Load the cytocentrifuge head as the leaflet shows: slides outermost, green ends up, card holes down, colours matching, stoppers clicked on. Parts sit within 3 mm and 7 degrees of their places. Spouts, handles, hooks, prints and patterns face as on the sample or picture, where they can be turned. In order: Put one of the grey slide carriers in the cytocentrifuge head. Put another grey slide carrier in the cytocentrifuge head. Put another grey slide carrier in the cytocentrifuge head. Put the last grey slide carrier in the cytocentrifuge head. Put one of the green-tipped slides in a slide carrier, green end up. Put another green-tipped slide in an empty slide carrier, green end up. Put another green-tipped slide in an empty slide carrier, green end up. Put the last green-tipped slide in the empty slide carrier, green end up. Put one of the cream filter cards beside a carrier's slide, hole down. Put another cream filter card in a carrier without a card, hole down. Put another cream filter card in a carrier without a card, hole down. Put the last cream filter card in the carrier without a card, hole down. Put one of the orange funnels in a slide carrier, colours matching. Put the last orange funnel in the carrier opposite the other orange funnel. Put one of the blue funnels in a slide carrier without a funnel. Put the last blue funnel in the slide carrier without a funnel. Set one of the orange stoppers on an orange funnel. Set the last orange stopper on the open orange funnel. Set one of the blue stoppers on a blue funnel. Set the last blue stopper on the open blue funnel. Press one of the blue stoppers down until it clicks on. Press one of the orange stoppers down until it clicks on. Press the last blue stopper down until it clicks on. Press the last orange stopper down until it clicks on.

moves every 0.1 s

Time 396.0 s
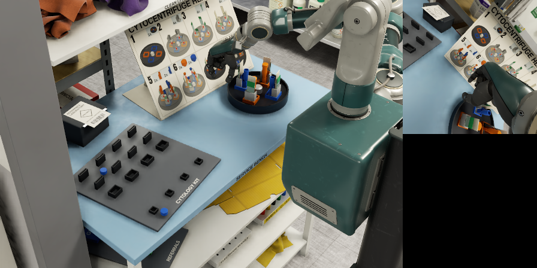C540 R509745606500600498412501547018t515524624i515570626m506543575r490541566l479540559e611680585

R456508460e460497506
R456509459
R456508460
R456508460
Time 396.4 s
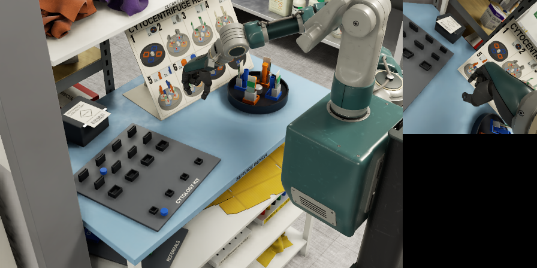C540 R493748593500600498412501547018t515524624i515570626m506543575r490541566l479540559e594680587

R456509460
R456509460e449504494
R456509460e449505491
R456508460e450506488
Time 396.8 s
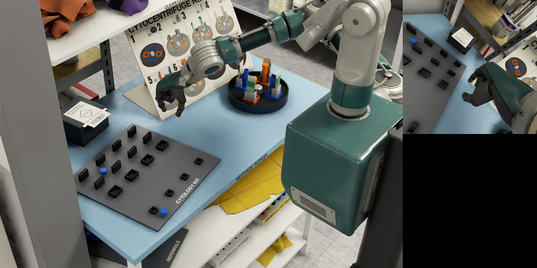C540 R473753575500600498412501547018t515524624i515570626m506543575r490541566l479540559e573682585

R456509459500501500500e449510484
R456508460e448509480
R457510460e450509477
R457509460
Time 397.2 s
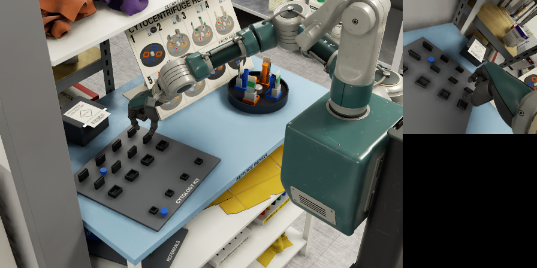C540 R455756560500600498412501548018t515524624i515570626m506543575r490541566l479540559e553685577

R457509460
R457510461
R459512462e458513464
R465513466e463513465
